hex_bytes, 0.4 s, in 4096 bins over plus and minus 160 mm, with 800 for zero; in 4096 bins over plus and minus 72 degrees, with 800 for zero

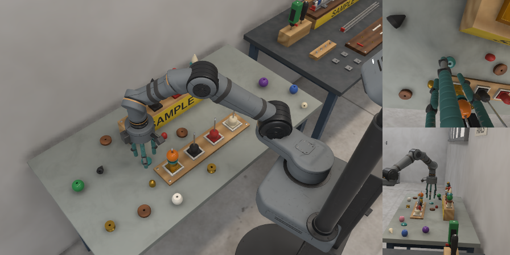R -178 1117 807, 1 100 -1, -14 1 99, 65. Base. Camera 2027, 0 76 65, 100 0 0

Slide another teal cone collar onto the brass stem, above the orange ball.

7F98129628008008007DD800800800
